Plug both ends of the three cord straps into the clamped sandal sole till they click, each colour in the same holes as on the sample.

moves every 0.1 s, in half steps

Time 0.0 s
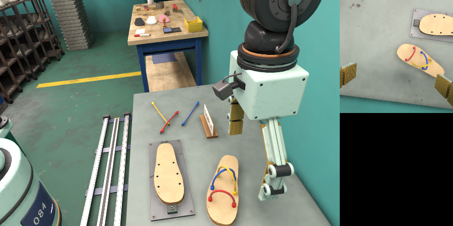C536 R536599335500600500491500600176e466419335

hold
B500501499
B500504498
B500509496
B500515494
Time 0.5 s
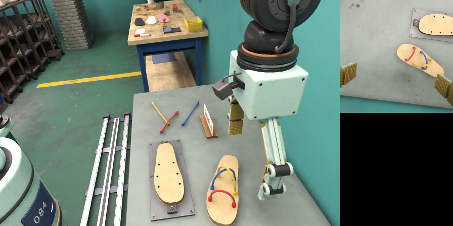C536 R536599336500600500492500600176e466419336

B500519491
B500523489
B499528487
B499533485
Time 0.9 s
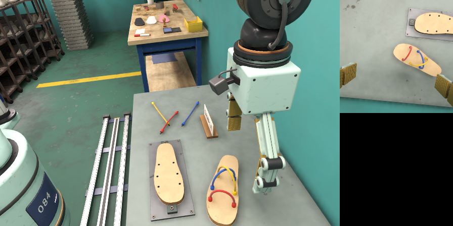C536 R535599340500600500495500600176e465419342

B499537483
B498540481
B497544479
B496549478
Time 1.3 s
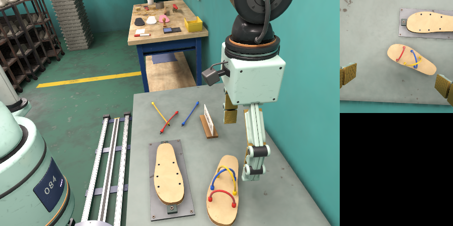C536 R533599348500600500500500600176e463419353

B495553476
B494556474
B492558473
B490561472
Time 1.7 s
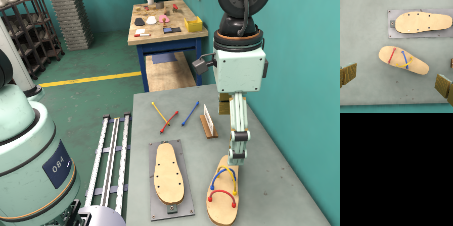C536 R529599357500600500507500600176e460419370

B489564471
B487567470
B485569469
B483570468
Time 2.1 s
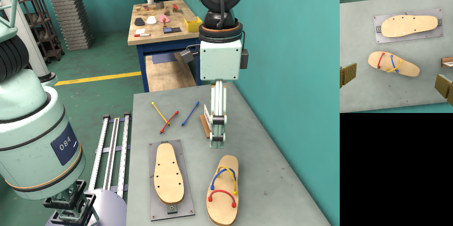C536 R523599373500600500517500599176e456419390

B481571467
B479571467
B477571467
B475572467
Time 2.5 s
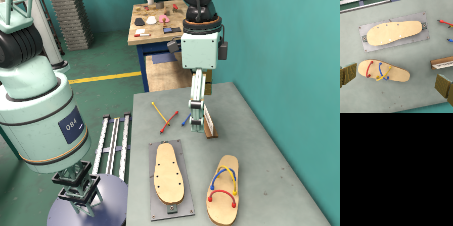C536 R516599386500600500525500597176e450419412

B473571467
B472570467
B471568467
B469566467
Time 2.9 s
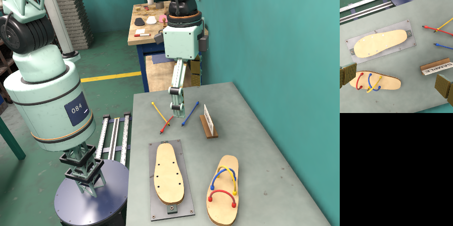C536 R506599405500600500536500593176e443419435

B467565468
B467563469
B467560470
B467556470
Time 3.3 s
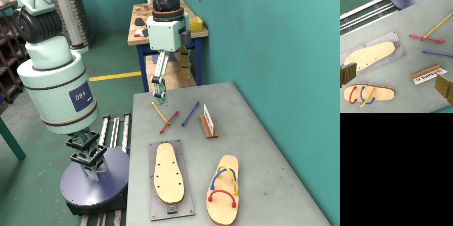C536 R496599419500600500544500590176e435419457

B467553471
B467550473
B468547475
B470543476
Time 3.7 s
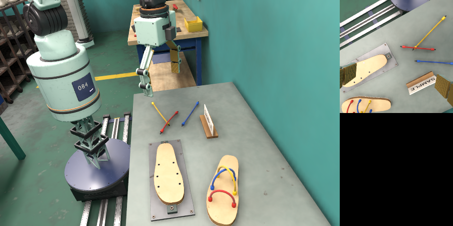C536 R485599435500600500552500586176e428419476

B471539477
B472536479
B474533481
B476529483
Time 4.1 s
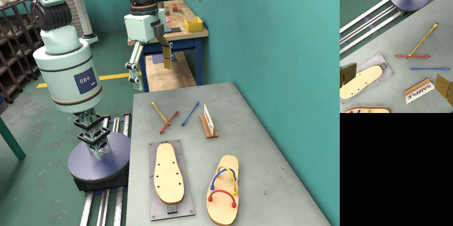C536 R476599446500600500557500582176e423419490

B479525485
B482521487
B484517489
B487514491
